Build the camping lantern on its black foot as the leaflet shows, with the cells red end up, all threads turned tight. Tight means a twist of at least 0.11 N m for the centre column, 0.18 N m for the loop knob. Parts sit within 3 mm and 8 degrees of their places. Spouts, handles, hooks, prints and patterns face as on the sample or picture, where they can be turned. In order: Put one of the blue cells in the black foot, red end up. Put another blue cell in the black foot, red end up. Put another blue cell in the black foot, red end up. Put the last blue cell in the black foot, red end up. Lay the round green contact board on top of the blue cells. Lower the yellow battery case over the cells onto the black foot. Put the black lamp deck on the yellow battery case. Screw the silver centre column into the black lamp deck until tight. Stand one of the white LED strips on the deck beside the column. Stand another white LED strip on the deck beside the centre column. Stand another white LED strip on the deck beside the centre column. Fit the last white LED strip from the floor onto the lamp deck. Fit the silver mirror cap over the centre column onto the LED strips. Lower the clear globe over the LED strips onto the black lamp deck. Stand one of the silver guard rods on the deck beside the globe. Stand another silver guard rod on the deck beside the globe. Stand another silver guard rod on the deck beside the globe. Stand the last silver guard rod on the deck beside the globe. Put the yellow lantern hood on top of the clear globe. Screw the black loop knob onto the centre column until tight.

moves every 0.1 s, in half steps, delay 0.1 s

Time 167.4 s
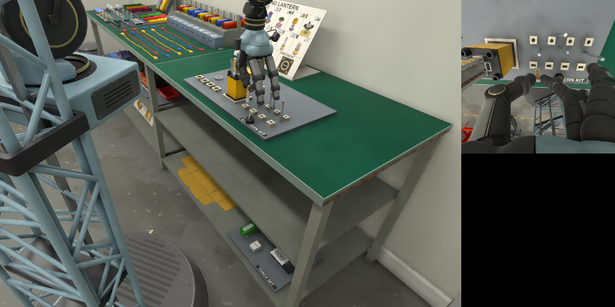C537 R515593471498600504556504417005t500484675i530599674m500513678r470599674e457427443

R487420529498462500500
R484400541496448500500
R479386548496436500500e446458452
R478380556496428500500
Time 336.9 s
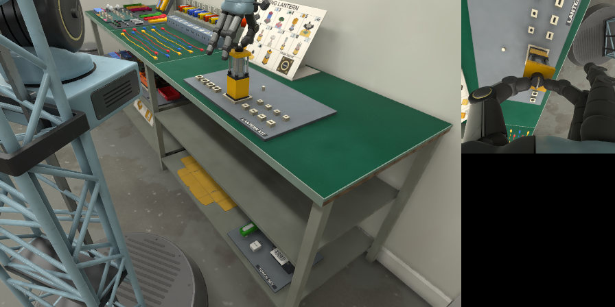C537 R506573495499600498430498429020t500476659i530595676m500520661r470606672e412440476

Rm500474484
Rt500508496m500487493r500501499
Rt500499500m500499500r500501500
Rm500501500
Rt500499500r500501499
Rt500498500m500502500
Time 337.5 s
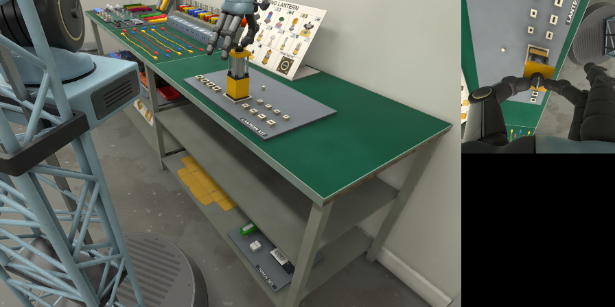C537 R506573495498600498430497429022t500475658i530595676m500520661r470606672e412440476

Rt500497500m500502500
Rt500494500i500504498m500507500r500503498
Rt500493500i500515492m500509500r500511493
Rt500491500i500520488m500510499r500514490
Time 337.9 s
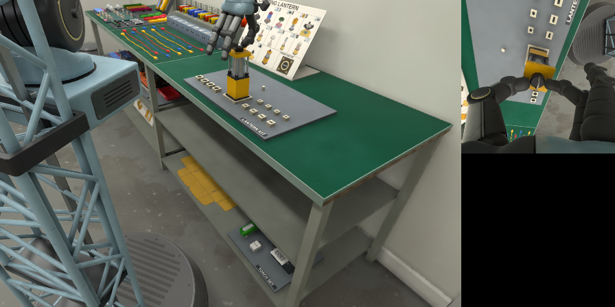C537 R506573495498600498429497429029t500472658i530597675m500524661r470607671e413441476

Rt500494500i500519488r500513490
Rt500497500i500516489r500509492
Rr500506495
Ri500506495r500504496
